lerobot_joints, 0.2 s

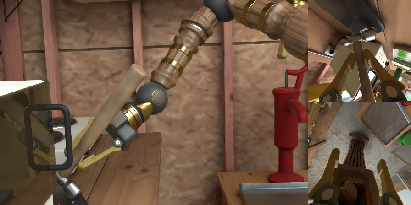R joints 125 11 85 97 123 88 -96, 365 24 289, 0 0 -100, 0 -100 0, 100. L joints 114 4 -50 114 65 19 62, 285 676 113, -15 87 -47, -59 -46 -67, 22. Torso joints 448. Camera -507 859 337, 90 -41 -15, -42 -91 -4
{"right_j1.pos": 125.0, "right_j2.pos": 10.6, "right_j3.pos": 84.8, "right_j4.pos": 97.0, "right_j5.pos": 123.4, "right_j6.pos": 87.9, "right_j7.pos": -95.8, "right_grip.pos": 100, "left_j1.pos": 114.0, "left_j2.pos": 4.0, "left_j3.pos": -49.8, "left_j4.pos": 113.9, "left_j5.pos": 64.6, "left_j6.pos": 18.6, "left_j7.pos": 61.8, "left_grip.pos": 22, "t1.pos": 447.7}

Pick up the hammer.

{"right_j1.pos": 125.0, "right_j2.pos": 10.7, "right_j3.pos": 84.8, "right_j4.pos": 97.1, "right_j5.pos": 123.4, "right_j6.pos": 87.9, "right_j7.pos": -95.8, "right_grip.pos": 100, "left_j1.pos": 113.1, "left_j2.pos": 3.9, "left_j3.pos": -49.5, "left_j4.pos": 113.6, "left_j5.pos": 65.0, "left_j6.pos": 18.8, "left_j7.pos": 62.1, "left_grip.pos": 0, "t1.pos": 447.8}
